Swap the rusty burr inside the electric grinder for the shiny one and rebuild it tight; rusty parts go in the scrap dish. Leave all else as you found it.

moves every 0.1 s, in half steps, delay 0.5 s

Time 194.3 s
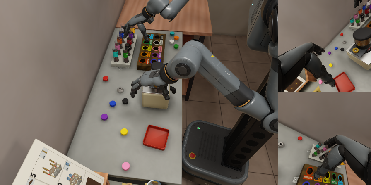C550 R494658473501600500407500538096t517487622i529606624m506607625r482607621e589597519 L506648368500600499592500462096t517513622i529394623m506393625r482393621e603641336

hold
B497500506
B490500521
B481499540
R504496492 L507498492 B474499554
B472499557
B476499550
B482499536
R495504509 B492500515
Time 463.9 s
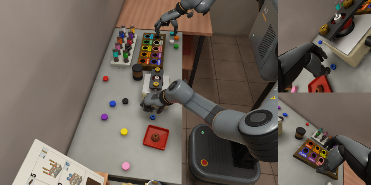C550 R535663487499600500402499519072t517502623i528591625m506591625r487540567e633588531 L510695382501600500590499457032t517477623i526429625m506429624r487460567e561600298

hold
L500504503
L500514513
L502524519
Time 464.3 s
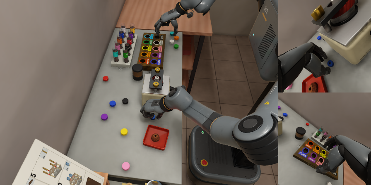C550 R535663487499600500402499519072t517502623i528591625m506591625r487540567e633588531 L510702381500600500592500461032t517477623i526429625m506429624r487460567e561607299

L501528512
L500524503
hold
hold
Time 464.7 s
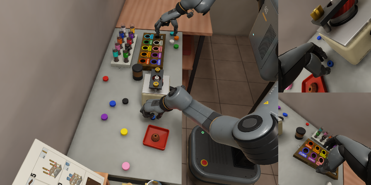C550 R535663487499600500402499519072t517502623i528591625m506591625r487540567e633588531 L510702381501600500592499461032t517477623i526429625m506429624r487460567e561607300

L502500499t500499500i500501500
L502500499t500496500i500504500m500504500
hold
Lt500496500i500504500
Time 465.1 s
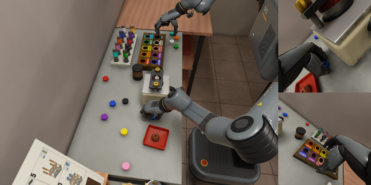C550 R535663487499600500402499519072t517502623i528591625m506591625r487540567e633588531 L510708384501600500592499461032t517477623i526429625m506429624r487460567e559612302

L500500500t500496500i500504500m500504500
Li500504500
Lt500497500i500505500m500504500
Lt500501500i500505500m500504500
Lt500498500i500501500m500501500
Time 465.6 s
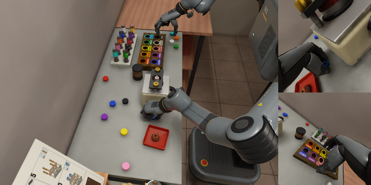C550 R535663487499600500402499519072t517502623i528591625m506591625r487540567e633588531 L510708383501600500592499461026t517475623i525432625m506432624r487460567e559612302

Lt501490498i500503499m500503499r500500498
Lt502481494i500506497m500505497r500500497
Lt502479493i499509497m500508497
Lr500500497
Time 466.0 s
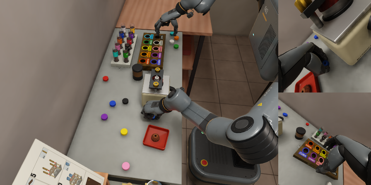C550 R535663487499600500402499519072t517502623i528591625m506591625r487540567e633588531 L510708383501600500592499461020t517472624i525436625m506436624r487460567e559612302

Li499511497m500510496r500500497
hold
Lr500500497
hold
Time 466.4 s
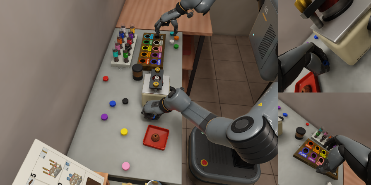C550 R535663487499600500402499519072t517502623i528591625m506591625r487540567e633588531 L510708383501600500592499461017t517470623i525437625m506437624r487460565e559612302

hold
L500488500r500499497
L500470500
L500448503500498500500e499464493
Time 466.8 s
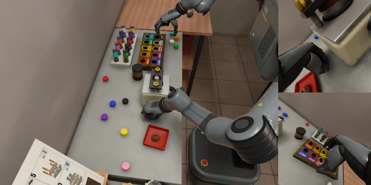C550 R535663487499600500402499519072t517502623i528591625m506591625r487540567e633588531 L510708383501600500592499461016t517469623i525437625m506437624r487460562e559612302

L502432506500494500500e499456493
L501418512500490500500r500499499e499456496
L502406516500488500500e498452497
L504400518500486500500
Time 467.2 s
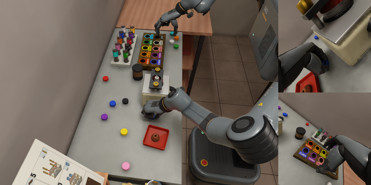C550 R535663487499600500402499519072t517502623i528591625m506591625r487540567e633588531 L510706383501600500592499461016t517469623i525437625m506437624r487459558e559611302

L504396518500486500500
L504398518497486500500
L505404519497484500500
L505426529500478500500e482468522
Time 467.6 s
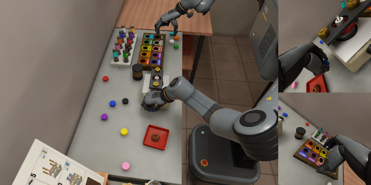C550 R535663487499600500402499519072t517502623i528591625m506591625r487540567e633588531 L510690385500600501594500466016t517469623i525437625m506437624r487458557e560603300

L507454538500470500500
L506478543500466500500
L507492545500466500500
L507500545500466500500
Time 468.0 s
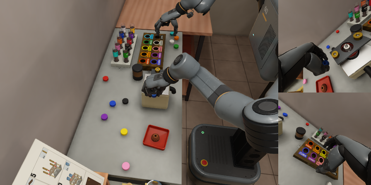C550 R535663487499600500402499519072t517502623i528591625m506591625r487540567e633588531 L511668389500600500597500477016t517469623i525437625m506437624r486458556e560593300

L506502543498466501500
L508506542498466501500
L508510542500466500500e467514569
L508512539500468500500
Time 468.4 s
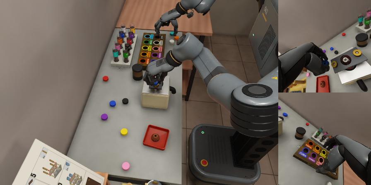C550 R535663487499600500402499519072t517502623i528591625m506591625r487540567e633588531 L512659397500600501600500499016t517469623i525437625m506437624r486458556e554589307

L506510531498474501500
L505504519500486500500
L502500506
hold
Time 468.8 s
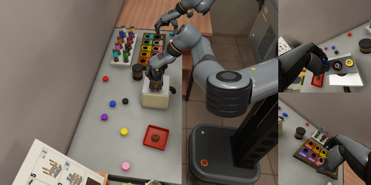C550 R535663487499600500402499519072t517502623i528591625m506591625r487540567e633588531 L514661407500600500597500525016t517469623i525437625m506437624r486458556e545593321

L500500497500500500500
L500500500
L502506503
L504512505
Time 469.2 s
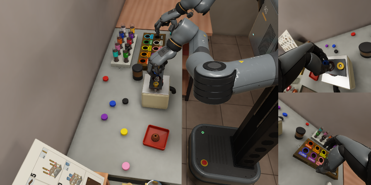C550 R535663487499600500402499519072t517502623i528591625m506591625r487540567e633588531 L515662413500600500592499539016t517469623i525437625m506437624r486458556e541596333

L504516505
L501516502
L500514500
L502512499
